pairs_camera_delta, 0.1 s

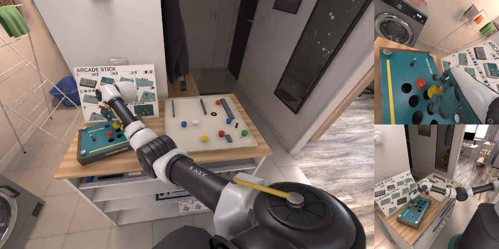R -345 -4 742, -1 73 69, -93 -27 26, 10, tips 18 29 107, 18 63 108, 7 45 63, -10 43 56, -22 42 51. Base. Head -38 42. Camera 611, 2 -73 -69

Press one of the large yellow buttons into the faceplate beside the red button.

position x=+1 y=+11 z=+8 rotation rx=-0.1 ry=+0.1 rz=+0.1 grip=-10 thumb thumb_x=+0 thumb_y=+5 thumb_z=-3 index index_x=+1 index_y=-7 index_z=-4 middle middle_x=+0 middle_y=-1 middle_z=+1 ring ring_x=+0 ring_y=+0 ring_z=+0 little little_x=+1 little_y=-1 little_z=+1 | base forward=+0 left=+0 turn_left=+0.0 | head pan=+0.1 tilt=+0.0
